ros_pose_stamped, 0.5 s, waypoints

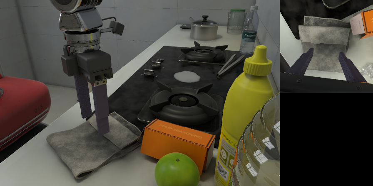R 470 -23 60, 0 0 -100, 84 -55 0, 76. Camera 727 -397 342, -32 84 -44, 94 35 -2
pose: {position: {x: 0.4697, y: -0.0232, z: 0.0596}, orientation: {x: 0.880, y: 0.475, z: 0.003, w: 0.000}}
gripper: {position: 0.0759}

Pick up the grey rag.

pose: {position: {x: 0.4648, y: -0.0263, z: 0.0524}, orientation: {x: 0.865, y: 0.502, z: 0.003, w: 0.000}}
